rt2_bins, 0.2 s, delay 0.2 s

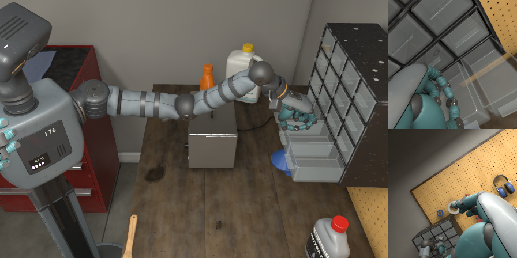R 350 -108 655, -19 98 -10, 89 21 41, 96, tips 15 -12 123, 21 106 124, 4 106 125, -13 107 122, -28 104 102. L 516 562 335, 7 8 -99, -69 -71 -11, 5, tips 18 -33 106, 19 -60 108, 6 -45 63, -10 -43 55, -22 -42 51. Camera 808 -135 968, -53 52 -67, 70 72 0

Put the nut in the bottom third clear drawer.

0 128 128 128 128 128 128 0 128 128 128 128 128 128 128 128 128 128 128 128 128 128 128 128 128 128 128 128 128 255 128 128 128 128 128 128 128 128 128 128 128 128 128 128 128
